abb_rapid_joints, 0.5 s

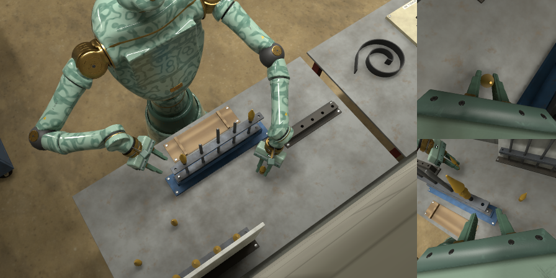R joints 32 64 -28 135 88 -82 41, 426 -224 206, 48 39 -78, 61 -79 -2, 42. L joints 71 22 -82 56 107 -60 -21, 618 101 44, 22 -45 -87, -90 -44 0, 23. Torso joints 388. Base. Camera 868 -253 1394, -33 17 -93, 55 83 -4
T_ROB_R: MoveAbsJ [31.9,63.9,-28.5,134.5,87.6,-82.5,40.9], vmax, fine, tool0;
T_ROB_R: g_MoveTo 41.5;
T_ROB_L: MoveAbsJ [71.2,21.9,-82.4,56.1,106.5,-59.9,-20.8], vmax, fine, tool0;
T_ROB_L: g_MoveTo 23.4;
Set_torso [387.7];
Set_base [0.0,0.0,0.0];

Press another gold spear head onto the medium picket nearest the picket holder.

T_ROB_R: MoveAbsJ [23.2,68.0,-24.9,126.2,77.8,-77.3,50.1], vmax, fine, tool0;
T_ROB_L: MoveAbsJ [83.1,34.8,-86.4,86.2,104.9,-66.9,6.0], vmax, fine, tool0;
T_ROB_L: g_MoveTo 0.0;
